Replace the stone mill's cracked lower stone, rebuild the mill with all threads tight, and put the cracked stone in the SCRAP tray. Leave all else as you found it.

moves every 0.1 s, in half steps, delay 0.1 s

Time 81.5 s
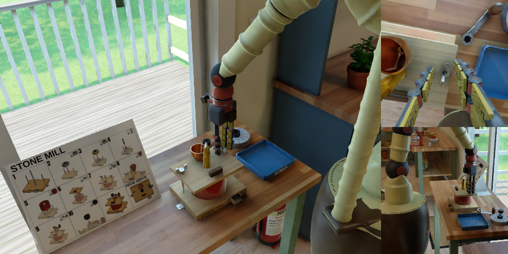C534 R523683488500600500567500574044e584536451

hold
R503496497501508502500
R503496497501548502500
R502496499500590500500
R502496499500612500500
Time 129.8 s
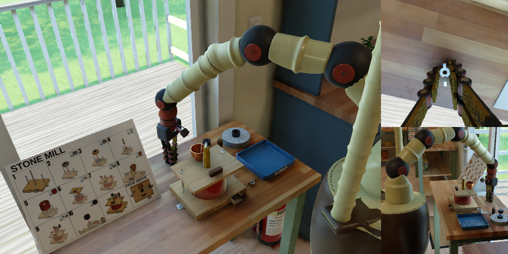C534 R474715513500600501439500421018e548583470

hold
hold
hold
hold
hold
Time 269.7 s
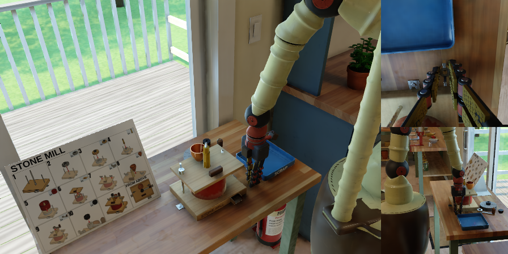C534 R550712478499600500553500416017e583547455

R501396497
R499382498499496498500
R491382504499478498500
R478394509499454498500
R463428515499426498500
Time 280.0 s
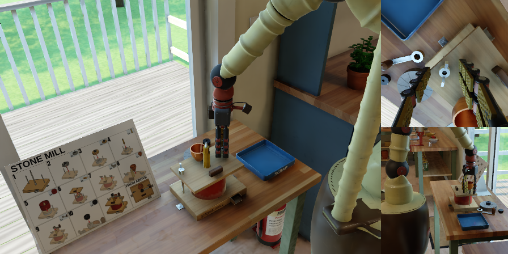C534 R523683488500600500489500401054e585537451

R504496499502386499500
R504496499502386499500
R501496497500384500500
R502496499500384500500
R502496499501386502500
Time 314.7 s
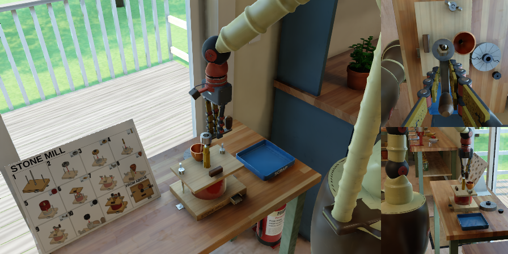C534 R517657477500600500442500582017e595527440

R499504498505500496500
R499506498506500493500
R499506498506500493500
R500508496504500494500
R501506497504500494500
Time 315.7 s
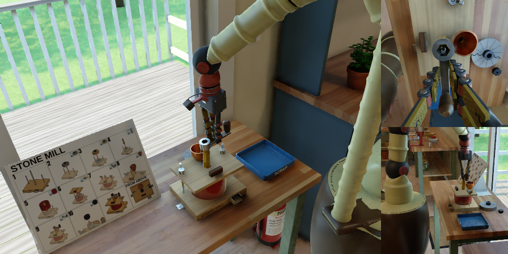C534 R516662476508599507442499582017e589530439

R506498500
R507498502
R508498503
R508500503498500501500
R508502503496500506500
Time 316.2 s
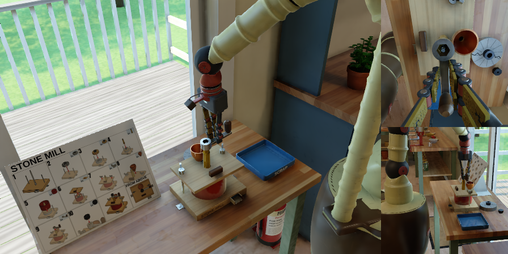C534 R517662477508599507442499582017e589530440

R507502502492500512500
R507500502492500512500
R504500499495500509500
R501500497
hold
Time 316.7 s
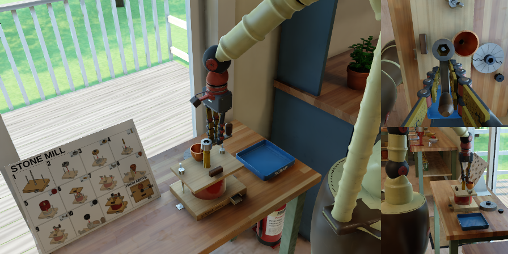C534 R518664477500600500442500582017e592529441

hold
hold
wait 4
R503494497
hold
R504494499
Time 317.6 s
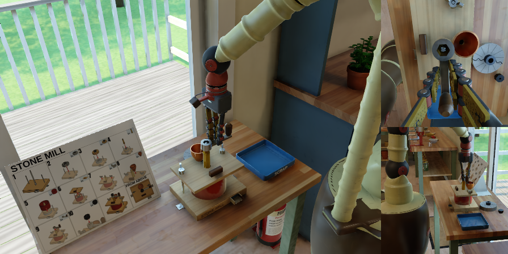C534 R517665477500600500442500582017e592529441

hold
R502496499
R502504499
R504512499
R504512499
R504508499
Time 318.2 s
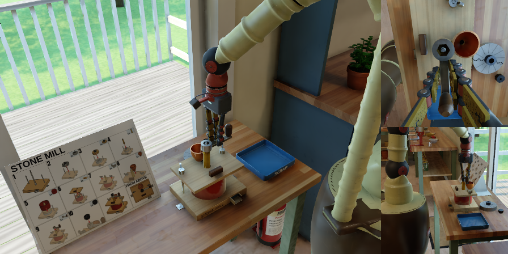C534 R518666477500600500442500582017e591530442

R503506497
R503508497500500500519
hold
hold
hold
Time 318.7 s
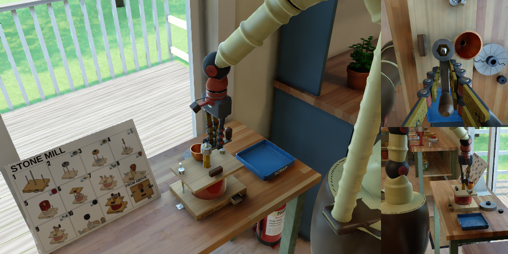C534 R518669477500600500442500582017e590531442

hold
hold
hold
hold
hold
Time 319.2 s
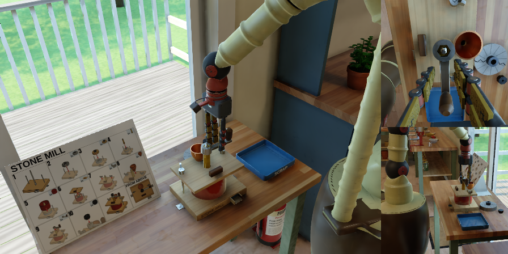C534 R518669477500600500442500582037e590531442

hold
R502488499
R502478499
R502466499
R504454499
R503428503500490500500
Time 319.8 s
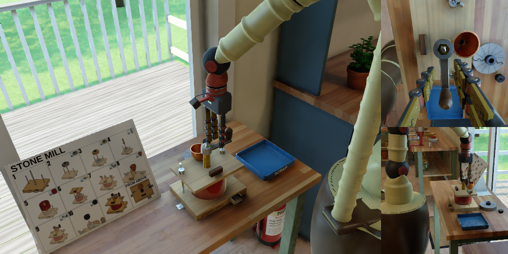C534 R518664477500600500442500582036e591530441

R501412513500476500514
R499426526500450500500
R496452540502426499500
R496480551501408497500
R494496556501400497500
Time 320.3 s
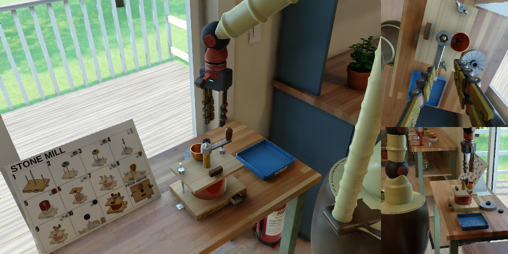C534 R517648484500600501414499551036e597525440

R496518555499396498500
R496532555500396500500
R499546556503396501500
R499554556503394501500
R497558557502394499500
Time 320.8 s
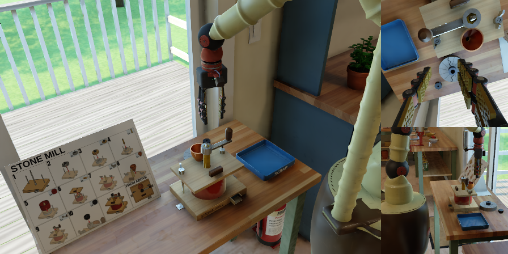C534 R515656499500600500409500459050e591530449

R496558555502394499500
R497558557503394501500
R497556557503394501500
R497556557503394501500
R496556555501394502500
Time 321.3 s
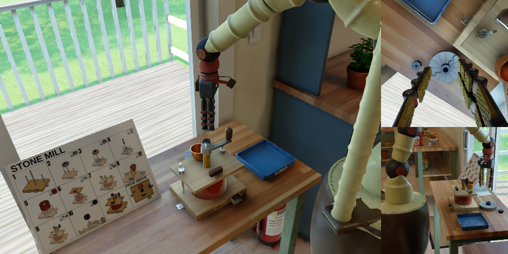C534 R513673515501600500483500402050e581541461

R497558557501394502500
R495558558503394501500
R497558557503394501500
R496558555503396501500
R497558553503400501500
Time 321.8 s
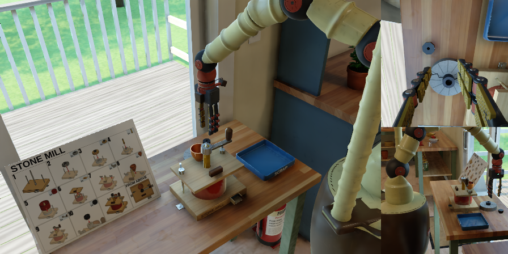C534 R512689530501600499572499430050e574554474

R497556548503408501500
R498556537503426501500
R498554529503446501500
R501542514503470501500
R501526504501488504500
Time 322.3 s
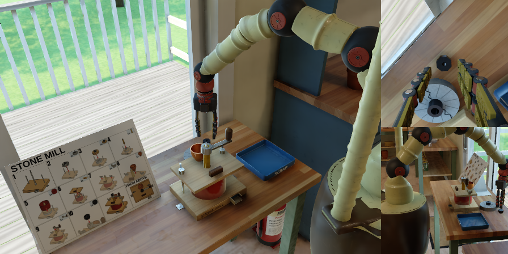C534 R510705541501600500600499491050e569568484

R501510497501496502500
hold
R502496499
hold
R502498499
R502510499501502502500
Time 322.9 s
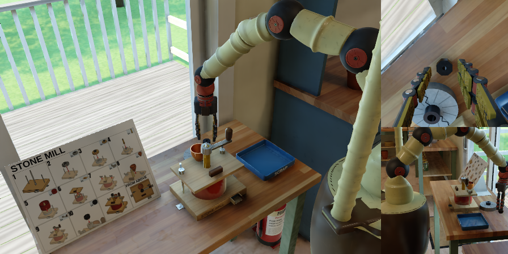C534 R510708542500600500600500494050e568571485

R502524499
R504530499500502500500
R502524499
R501514497
hold
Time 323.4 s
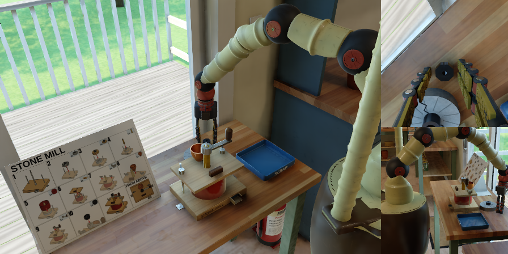C534 R510714542500600500600500493050e567575486

hold
hold
hold
R504496499500498500470
hold
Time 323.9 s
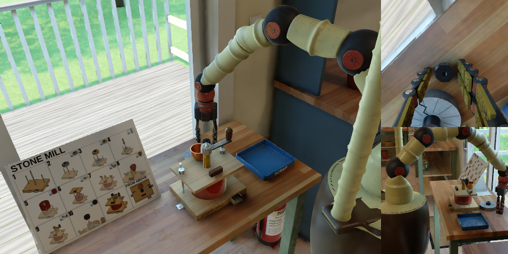C534 R510715542500600500600500493050e567575486

hold
hold
hold
hold
hold
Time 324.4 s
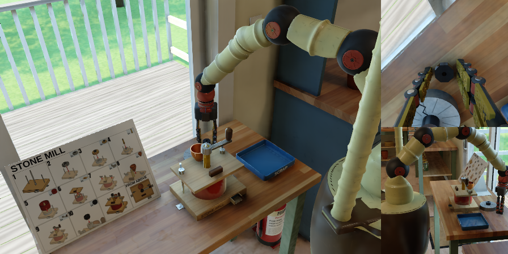C534 R510715542500600500600500494043e567575487

hold
hold
hold
hold
hold
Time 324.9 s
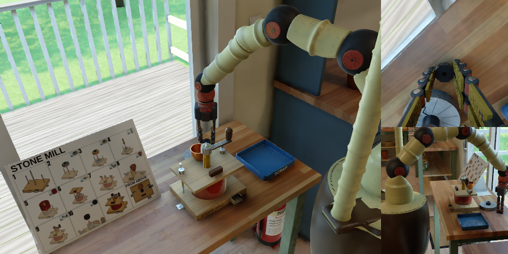C534 R510715542500600500600500494032e567575487

R501494497
R501486497
R503474497
R502452488500496500500
R501434476500490500500
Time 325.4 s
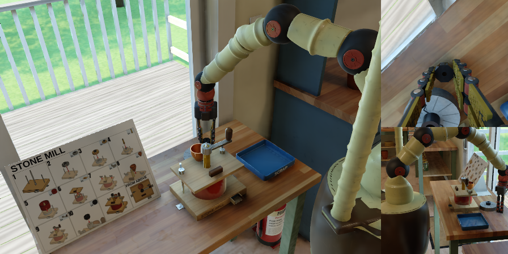C534 R510713541500600500600500494032e567573486

R501420452500480500500
R503414430500472500500
R501412414499466498500
R499414406499462498500
R499416406497460499500
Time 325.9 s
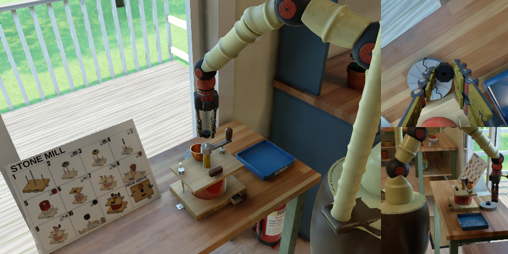C534 R510693528499600501599501513032e572556474

R499416406497460499500
R499414406497460499500
R499416404499460498500
R499416404497460499500
R501418403497458499500
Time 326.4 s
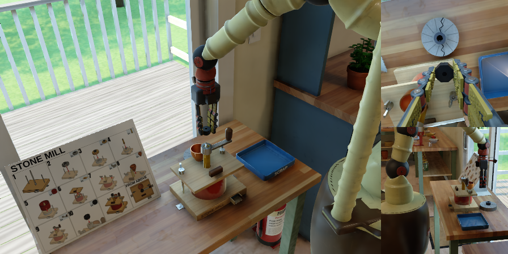C534 R509672503499600501588500548032e581539456

R500422408497460499500
R499430410497462499500
R499444421497466499500
R501460431499472498500
R500488446499478498500
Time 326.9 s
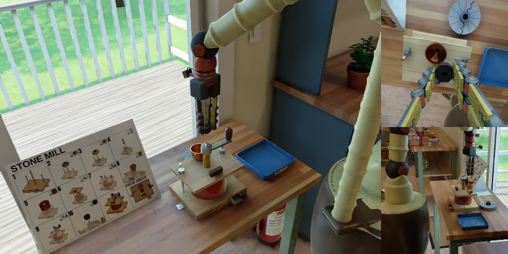C534 R509654480499600501566500575032e590529441

R500510457497482499500
R501524476498488501500
R503520490
R503510497
hold
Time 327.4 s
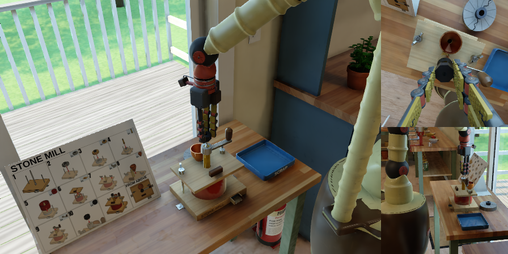C534 R509656471500600500555500583032e591528438

hold
R504500499
R502506499
R502508499
R502508499
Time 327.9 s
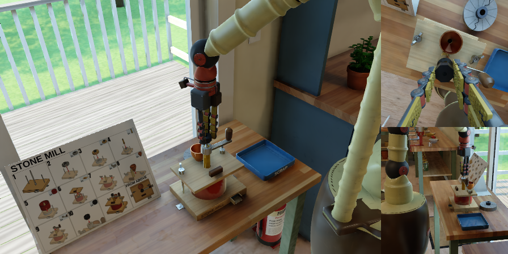C534 R509657471500600500555500583032e590529438

R504506499500500500500
R504506499
hold
hold
hold
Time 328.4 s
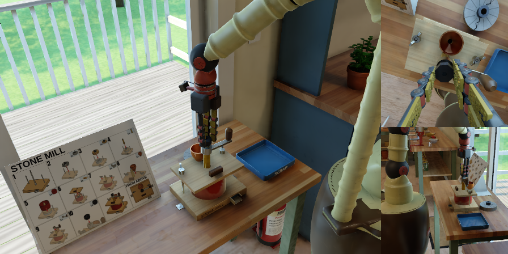C534 R509660471500600500555500583032e589530439

R503502497
R503506497
R504506499
R504504499
hold
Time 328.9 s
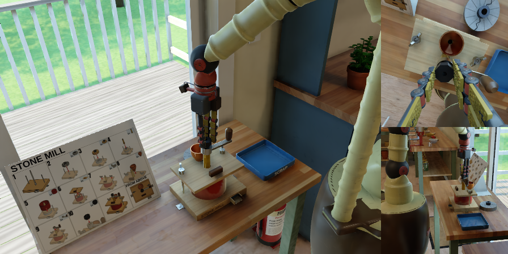C534 R509661471500600500555500583032e588530439

R504504499500508500500
R504504499500548500500
R504504499499590498500
R504504499497610499500
R504504499498614501500
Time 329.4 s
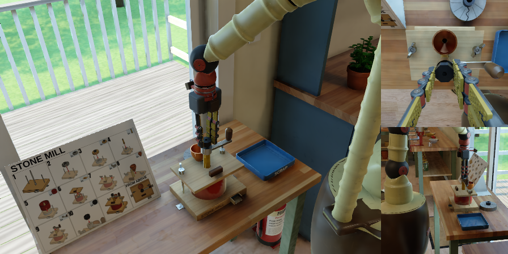C534 R509661471500600501585500552032e588530439

R504504499498616501500
R504504499498616501500
R504504499498616501500
R504504499498616501500
R504504499499616503500
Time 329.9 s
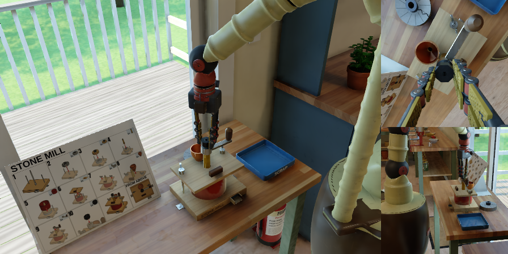C534 R509661471501600501592500462032e588530439

R504504499499616503500
R504504499499616503500
R504504499499616503500
R504504499499616503500
R504504499499614503500
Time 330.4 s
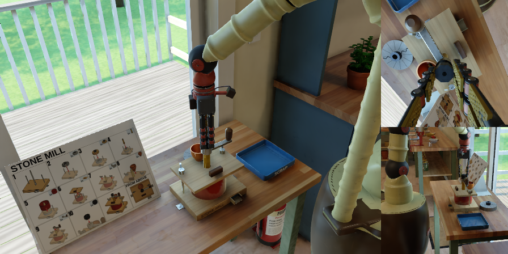C534 R508661471501600500502500400032e587530439

R504504499501614502500
R504504499501616502500
R504504499501616502500
R504504499501616502500
R504504499501616502500
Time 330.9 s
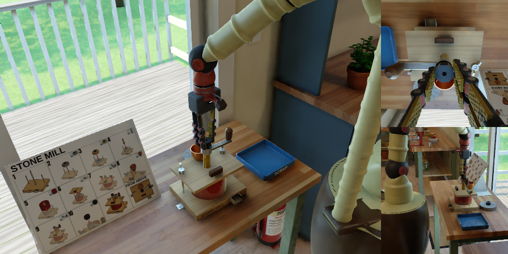C534 R508661471501600500421501439032e587530439

R504504499501616502500
R504504499501616502500
R503504497501616502500
R503504497501616502500
R503504497501616502500
